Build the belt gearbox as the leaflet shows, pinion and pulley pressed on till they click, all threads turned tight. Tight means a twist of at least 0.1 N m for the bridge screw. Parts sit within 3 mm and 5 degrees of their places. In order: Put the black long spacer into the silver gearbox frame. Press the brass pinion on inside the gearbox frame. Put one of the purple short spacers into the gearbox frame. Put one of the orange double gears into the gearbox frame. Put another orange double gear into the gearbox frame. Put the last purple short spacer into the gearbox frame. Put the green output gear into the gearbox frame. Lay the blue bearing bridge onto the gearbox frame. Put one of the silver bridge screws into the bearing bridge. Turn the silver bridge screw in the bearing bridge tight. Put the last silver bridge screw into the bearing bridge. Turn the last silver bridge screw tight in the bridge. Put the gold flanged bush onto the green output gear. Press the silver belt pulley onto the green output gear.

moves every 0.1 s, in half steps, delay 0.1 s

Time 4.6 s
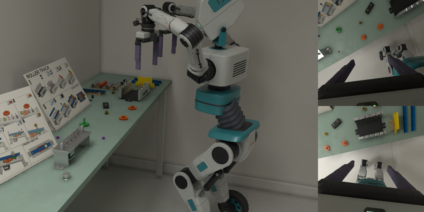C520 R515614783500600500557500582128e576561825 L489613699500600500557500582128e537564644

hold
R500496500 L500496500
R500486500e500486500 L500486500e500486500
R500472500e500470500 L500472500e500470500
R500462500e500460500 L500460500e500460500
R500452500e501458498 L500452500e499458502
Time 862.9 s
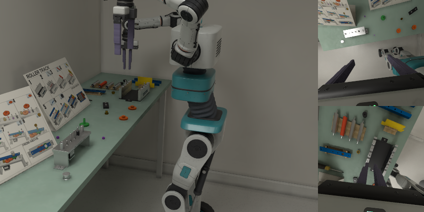C520 R455642802500600500600500494020e528568822 L468579618500600500527500596128e531530581

hold
hold
hold
Le495506496
hold
Le494508493
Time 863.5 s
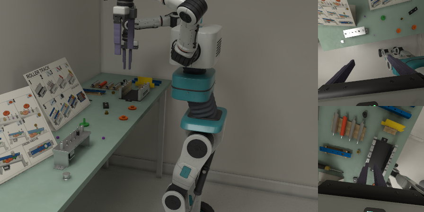C520 R455643802500600500600500494020e527568822 L469579618500600500527500596128e530532579

hold
hold
hold
hold
Le495506496
hold
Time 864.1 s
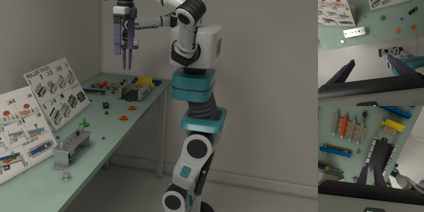C520 R455642802500600500600500494020e528568822 L468579618500600500527500596128e529533579

hold
hold
hold
hold
Le493506495
hold
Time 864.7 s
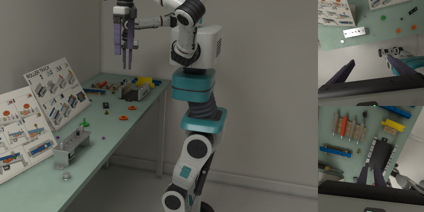C520 R455642802500600500600500494020e528568822 L469579618500600500527500596128e529533578

hold
hold
hold
Le505494504
Le518480515
Le525470525
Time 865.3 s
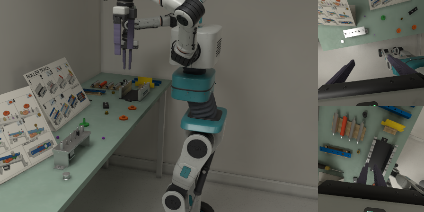C520 R455642802500600500600500494020e528568822 L468579617500600500527500596128e528534578

Le520478521
hold
hold
hold
hold
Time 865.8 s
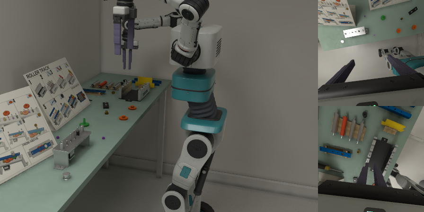C520 R455642802500600500600500494020e528568822 L468579617500600500527500596128e532529582

hold
Le492508493
hold
hold
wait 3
Le494506493
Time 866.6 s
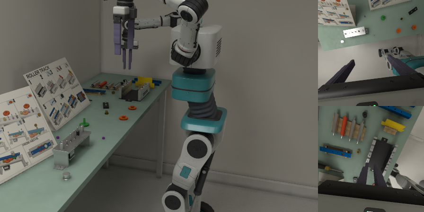C520 R455642802500600500600500494020e528568822 L468579618500600500527500596128e531530581

hold
hold
hold
hold
Le493508495
hold
